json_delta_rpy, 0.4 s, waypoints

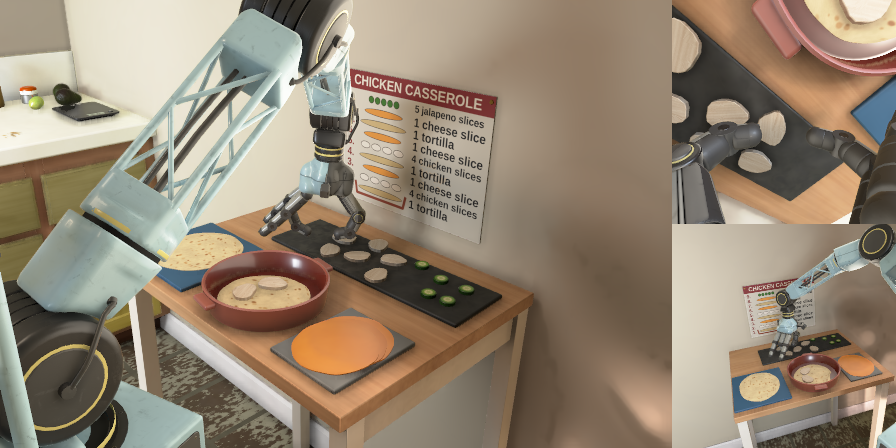R 815 93 921, -3 6 -100, -41 91 6, 47, tips 0 -36 158, 30 122 159, 0 34 160, -30 124 157. Base. Camera -273 -534 1496, 80 44 -40, 49 -87 2

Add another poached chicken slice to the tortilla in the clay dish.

{"arm": {"position": {"x": 25.5, "y": -2.7, "z": -29.9}, "rotation": {"roll": -1.2, "pitch": -1.2, "yaw": 15.5}, "thumb": {"thumb_x": 0.0, "thumb_y": -0.2, "thumb_z": 0.0}, "index": {"index_x": 0.0, "index_y": 3.4, "index_z": -3.3}, "middle": {"middle_x": 0.0, "middle_y": 0.2, "middle_z": 0.0}, "ring": {"ring_x": 0.0, "ring_y": 0.1, "ring_z": -0.1}}, "base": {"forward": 0.1, "left": 0.0, "turn_left": 0.0}}
